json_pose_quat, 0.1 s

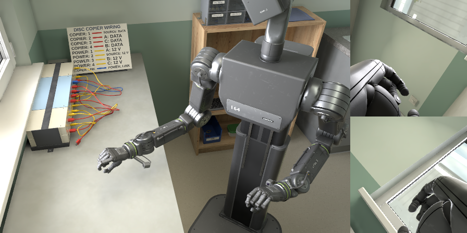R 478 -403 941, 77 -38 -51, 56 1 83, 13, tips 14 21 90, 14 57 92, 6 37 62, -9 34 55, -18 32 51. L 337 105 934, 83 -27 -49, -37 40 -84, 13, tips 14 -21 90, 14 -57 92, 5 -36 62, -8 -34 56, -18 -33 50. Base. Camera 975 225 1783, -67 -42 -62, -54 84 1
{"right": {"position": [0.478, -0.403, 0.941], "rotation": [0.449, 0.673, 0.550, 0.205], "gripper": 0.013, "thumb": [0.014, 0.021, 0.090], "index": [0.014, 0.057, 0.092], "middle": [0.006, 0.037, 0.062], "ring": [-0.009, 0.034, 0.055], "little": [-0.018, 0.032, 0.051]}, "left": {"position": [0.337, 0.105, 0.934], "rotation": [0.348, -0.408, 0.762, -0.363], "gripper": 0.013, "thumb": [0.014, -0.021, 0.090], "index": [0.014, -0.057, 0.092], "middle": [0.005, -0.036, 0.062], "ring": [-0.008, -0.034, 0.056], "little": [-0.018, -0.033, 0.050]}, "base": [0.000, 0.000, 0.000]}

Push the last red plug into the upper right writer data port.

{"right": {"position": [0.458, -0.588, 0.986], "rotation": [0.466, 0.826, 0.256, 0.186]}, "left": {"rotation": [0.348, -0.408, 0.762, -0.364], "thumb": [0.014, -0.021, 0.091], "index": [0.014, -0.057, 0.091]}, "base": [0.000, 0.000, 0.001]}
